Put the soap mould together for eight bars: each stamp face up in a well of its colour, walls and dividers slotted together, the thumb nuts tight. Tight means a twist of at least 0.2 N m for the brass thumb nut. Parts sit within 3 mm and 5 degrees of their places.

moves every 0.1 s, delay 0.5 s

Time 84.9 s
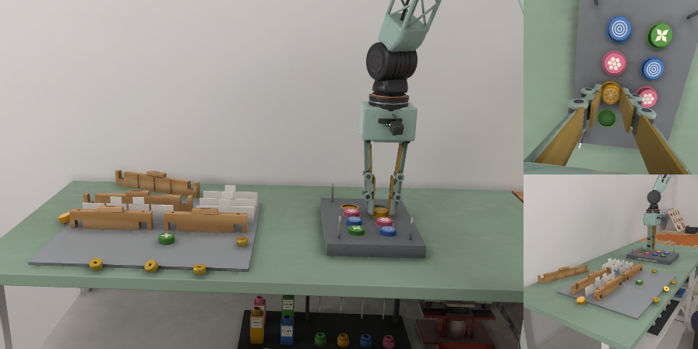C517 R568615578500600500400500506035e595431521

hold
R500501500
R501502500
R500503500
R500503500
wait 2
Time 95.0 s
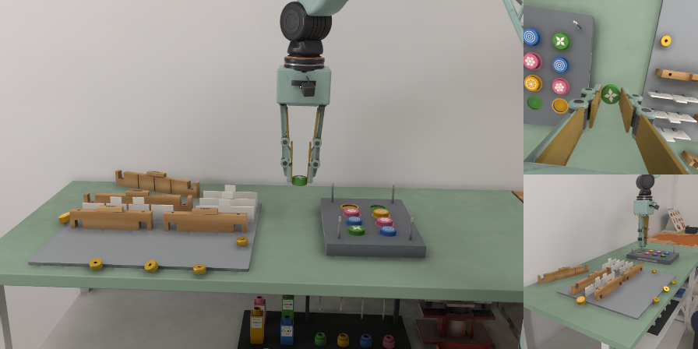C517 R521594576498600499400498506034e579430510

R547506516
R540510514501500497500
R532513511
R519521507
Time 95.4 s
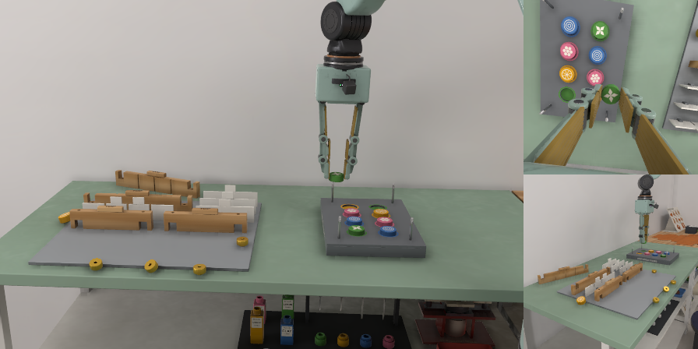C517 R544594584498600499400498506034e591428512

R507527503
R501529501
R500527500
R500519500
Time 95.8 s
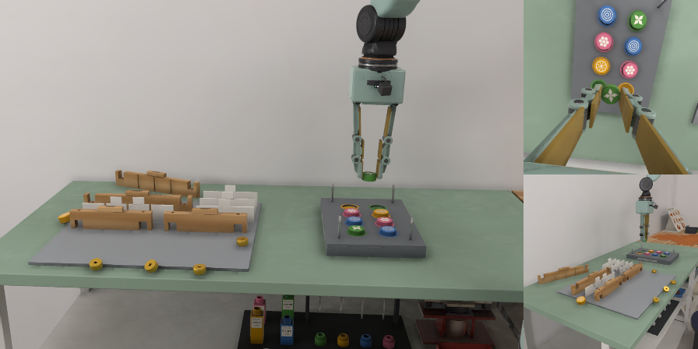C517 R564596590498600499400498506034e599427516

R500511500
R500504500
hold
hold
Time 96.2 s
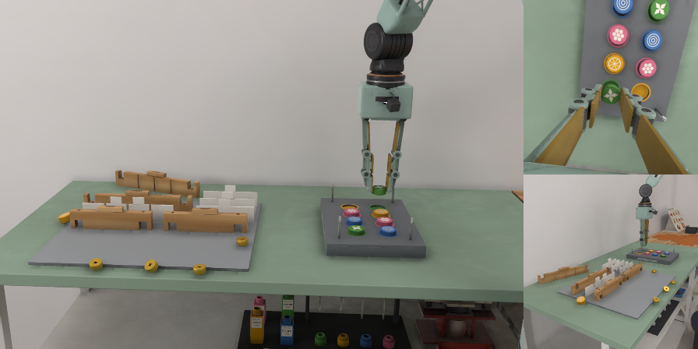C517 R569607592500600499400501506034e598431524

R500500500
R500501500
R500502500
R500503500
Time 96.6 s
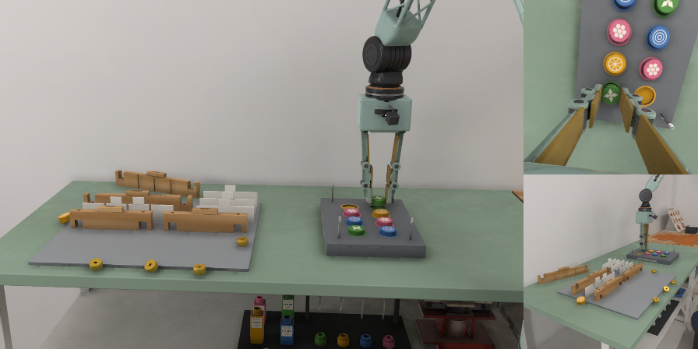C517 R569613592500600500400500506034e596433527

R500504500
R500505500
R500506500
R500505500
R500504500
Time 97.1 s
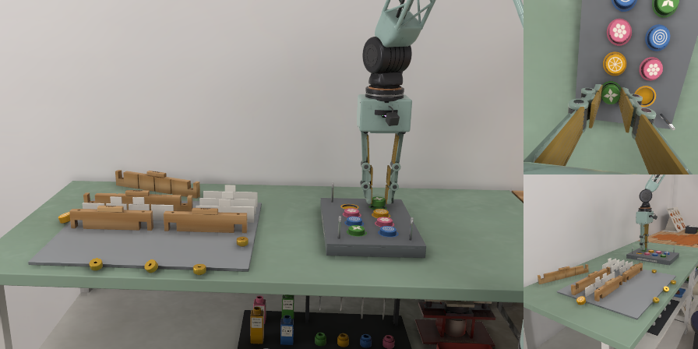C517 R569613592500600500400500506034e596434527

R500502500
R500502500
R500502500500500500500
hold
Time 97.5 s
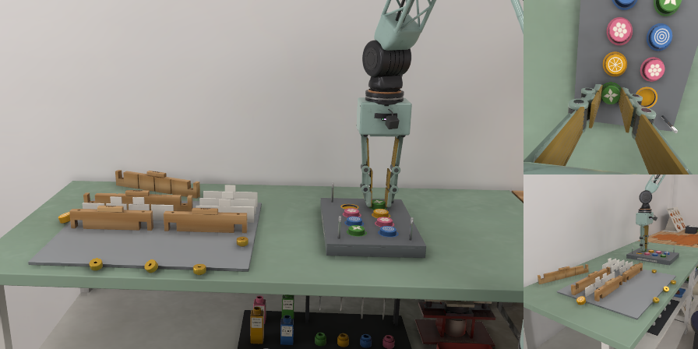C517 R569615592500600500400500506034e596435529

R500500500
hold
hold
hold
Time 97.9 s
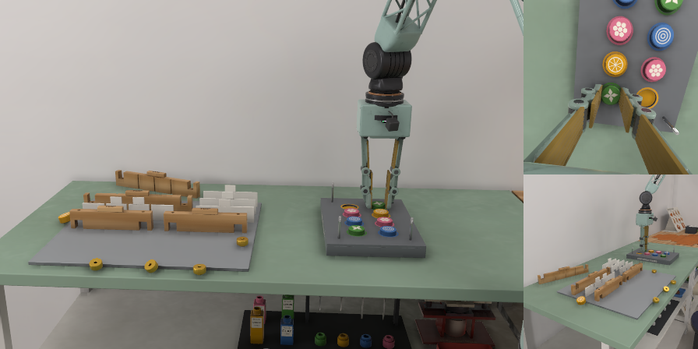C517 R569616592500600500400500506034e595435529

hold
hold
R500500500500500500510
hold
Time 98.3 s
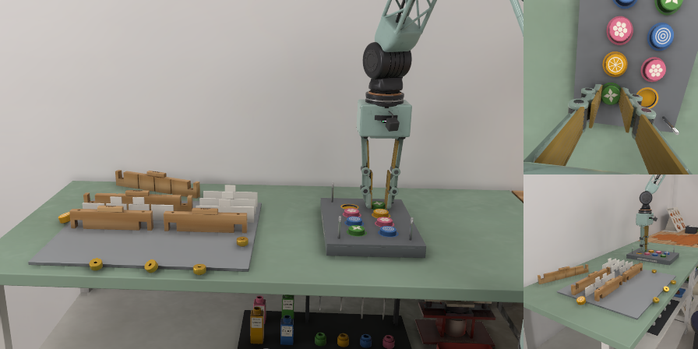C517 R569616592500600500400500506034e596435529

hold
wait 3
R500495500
R500488500
R500477500
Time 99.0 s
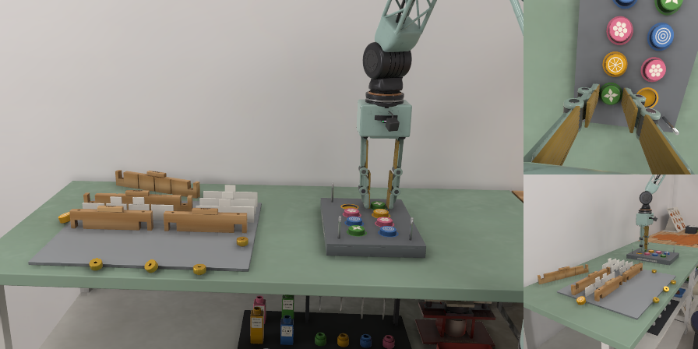C517 R569616592500600500400500506044e596435529

R500470500
R500469500
R500474500
R500482501
R500489500
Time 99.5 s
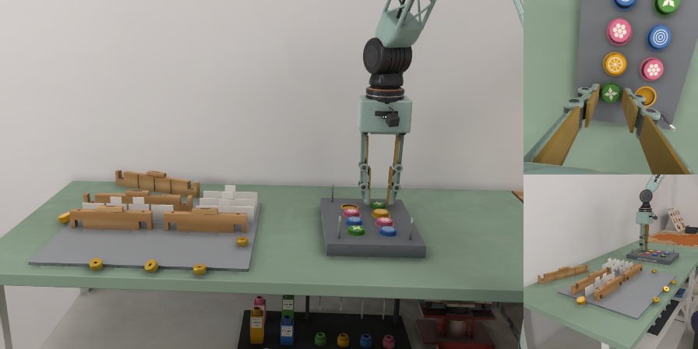C517 R569612592500600500400500506044e596434527

R500496500
hold
hold
B501501500
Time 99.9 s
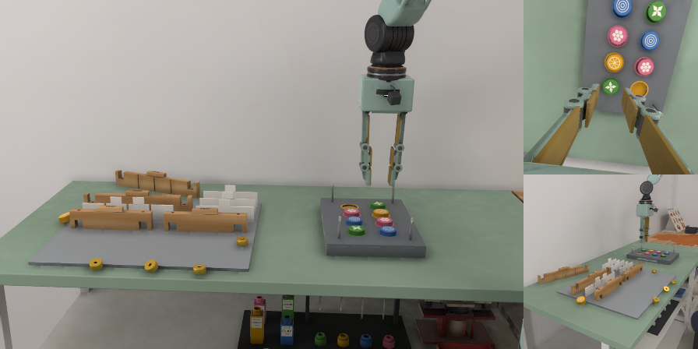C517 R569600592500600500400500506044e600428519

B506505500
B516512500
B528520500
B538528500
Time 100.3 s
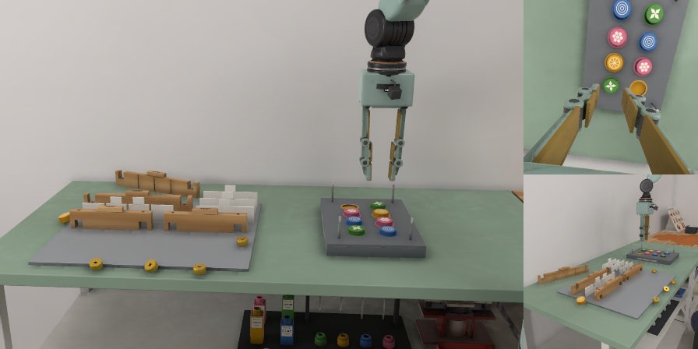C517 R569598592500600500400500506045e601427517

B544533500
B547535500
B547535500
B544533499
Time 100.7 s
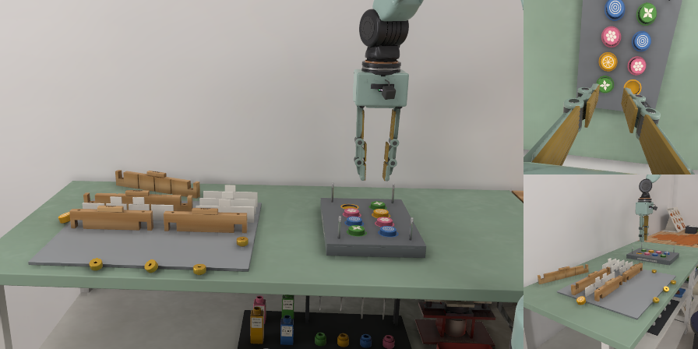C517 R563598592500600500400500506044e597427517

B538529499
B529522500
B519514500
hold
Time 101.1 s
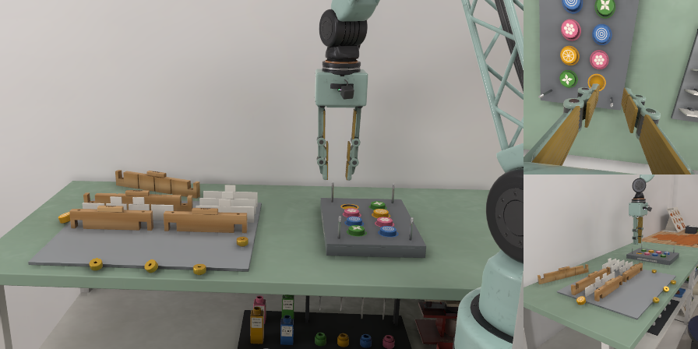C517 R539598594500600500400500506044e574427519

hold
hold
hold
hold
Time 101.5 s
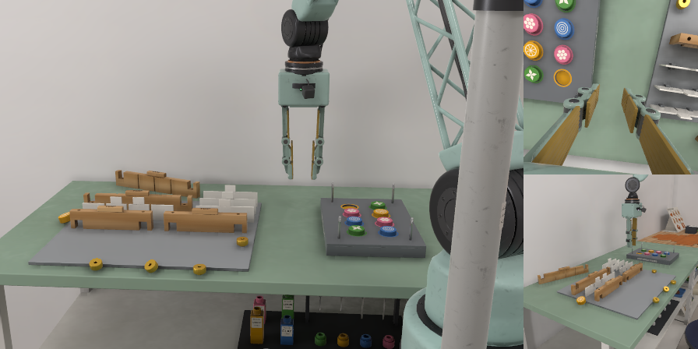C517 R520598595501600500400501506044e553428521

R495500500500500500509
R489500499
R480500499500499500500
R472500499500497499500
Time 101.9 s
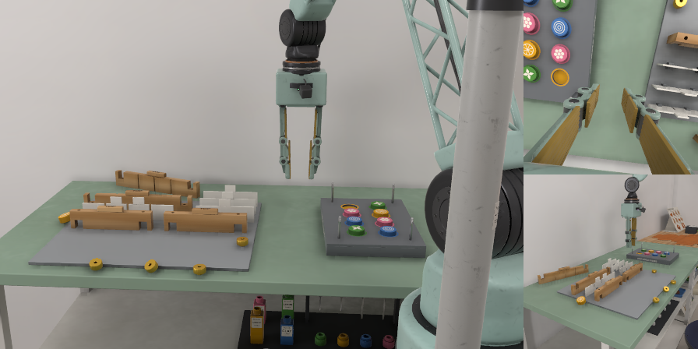C517 R520598595500600500400500506044e551428521

R462500498500493499500
R454500497500489499500
R450500497499486498500
R449501497499484498500
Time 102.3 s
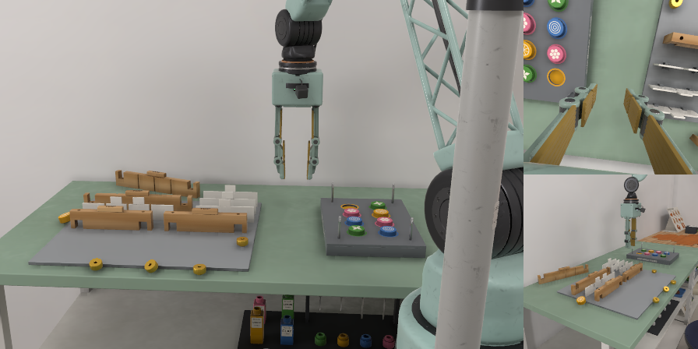C517 R516598595500600500400500506053e550428521

R450501497499483498500
R451501496499483498500
R450501497498483499500
R450500497498483499500
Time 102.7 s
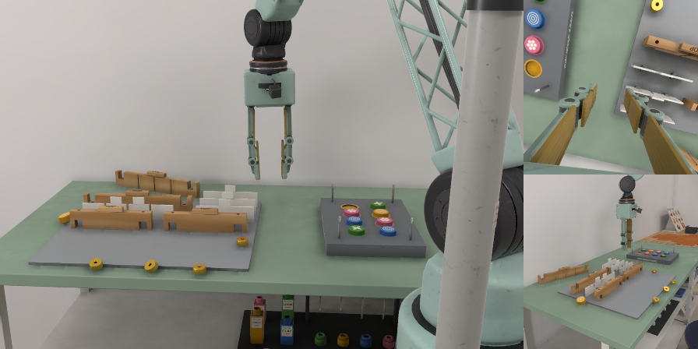C517 R499597594503600500400503493053e541430521

R451500497498483499500
R450501497498483499500
R450501498498483498500
R450501498497483498500
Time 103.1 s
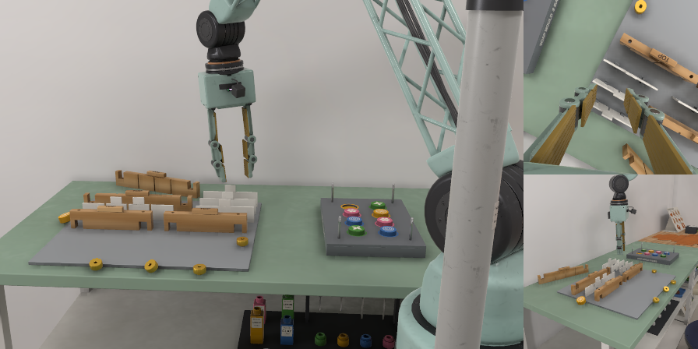C517 R477598593509600500406509468053e526436522

R451501497497483499500
R451501498497483499500
R451501497497483499500
R450502498497483498500
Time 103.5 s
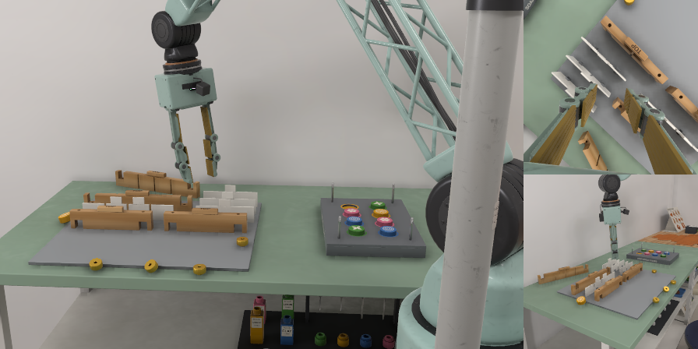C517 R455598591513599499418511444053e512443524

R450501497497483498500
R450501497497483499500
R451501498496483499500
R451501498496483498500
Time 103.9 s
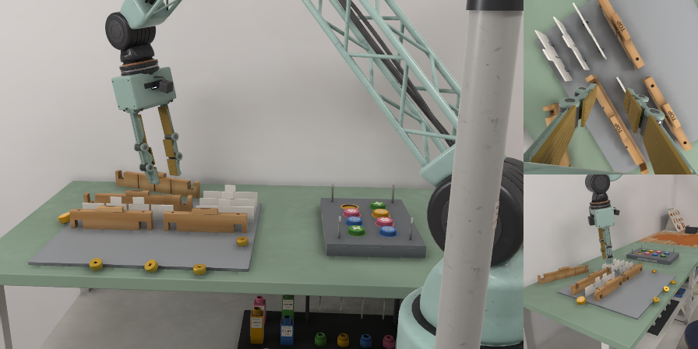C517 R433597590518598498435511424053e497453525

R450503498496484498500
R450503497496484499500
R452506498496486499500
R454509498497488499500
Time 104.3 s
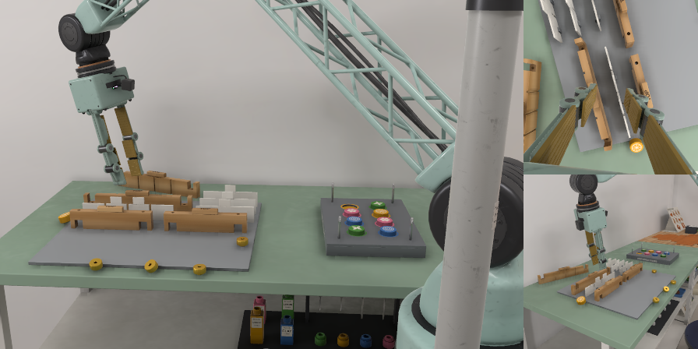C517 R411597588523597498458508410053e481466526

R458517499498491499500
R464523498499494500500
R477527500
R490526500
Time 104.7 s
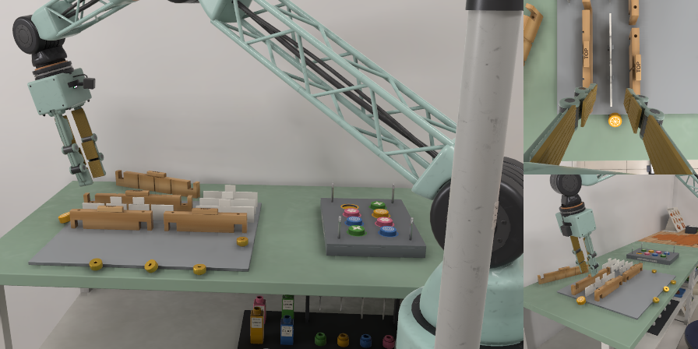C517 R389598587527596498482503402053e465484527

R497520501500500501500
R499513501
R500506501
R500502501
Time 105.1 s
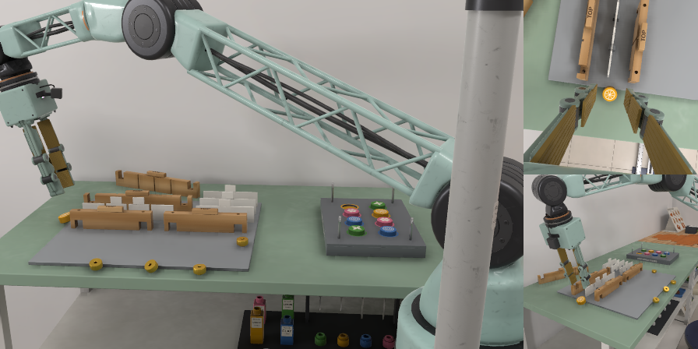C517 R372605586529596498494500400053e451509528

hold
hold
hold
hold
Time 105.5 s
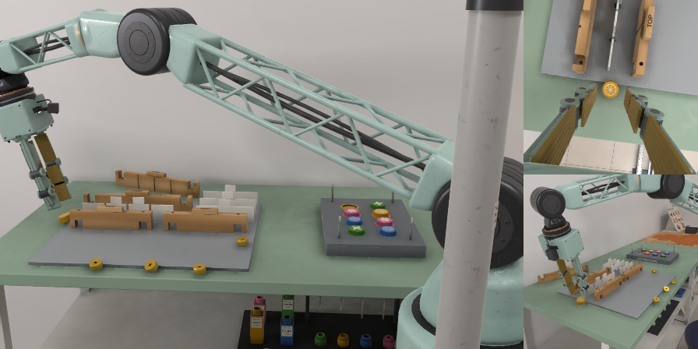C517 R371613586529596498494500400053e448516529

hold
hold
R501500500
hold
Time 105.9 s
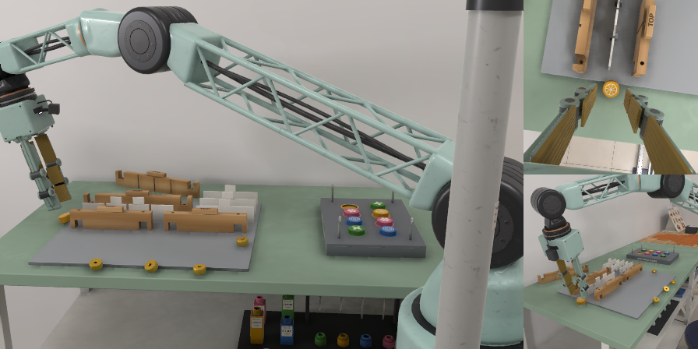C517 R371613586528596498494500400053e448516529

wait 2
R501504500
R503510500
R504516500
R505517499500500501500
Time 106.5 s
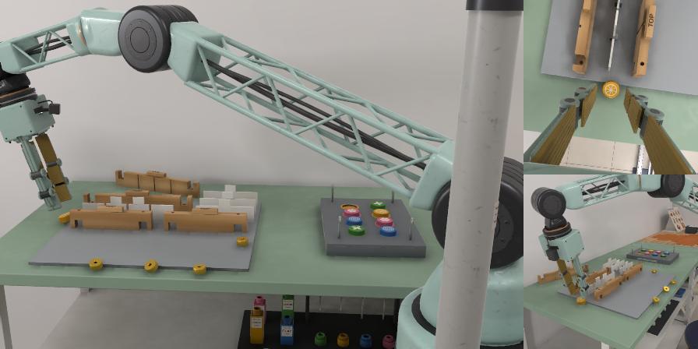C517 R371613586528596498494500400053e448515529

R504514499
R503508500
hold
hold
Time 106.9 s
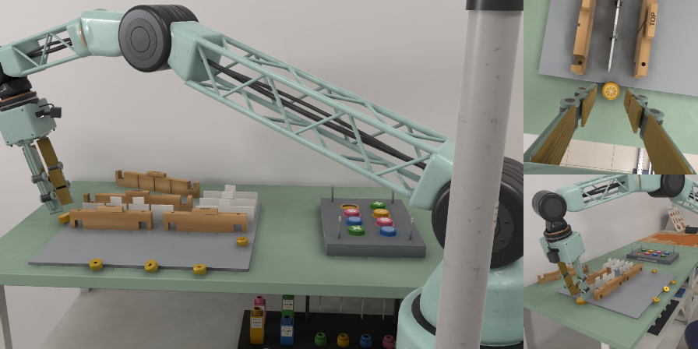C517 R372616586529596498494500400053e448515529

hold
R500500500500500500470
hold
hold
